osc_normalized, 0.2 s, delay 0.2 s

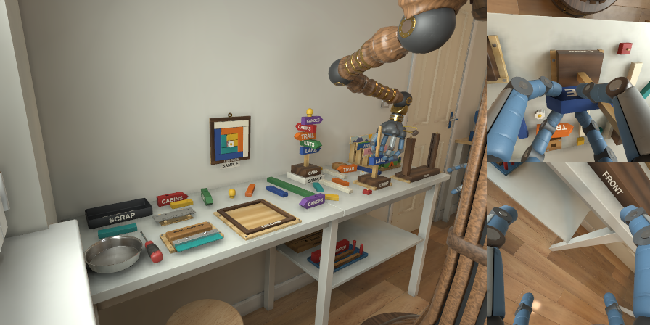R 324 -542 819, 63 9 -77, 12 -99 -1, 195, tips 0 -110 179, 109 0 179, 0 109 179, -109 0 179. L 536 -197 961, 2 24 -97, -83 54 11, 39, tips 0 30 178, 30 2 177, -3 -29 178, -30 -2 178. Base. Camera -489 990 1309, 89 -37 -26, -39 -92 1

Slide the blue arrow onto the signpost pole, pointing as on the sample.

[0.000, 0.000, 0.000, 0.000, 0.000, 0.000, -1.00, 0.000, 0.000, 0.000, 0.000, 0.000, 0.000, 0.000, 0.000, 0.000, 0.000, 0.000, 0.000, 0.000, 0.000, 0.000, 0.000, 0.000, 0.000, 0.28, 0.000, 0.061, 0.000, 0.058, -0.004, 0.006, 0.004, -0.061, 0.006, -0.056, 0.004, 0.006, 0.000, 0.000, 0.000]
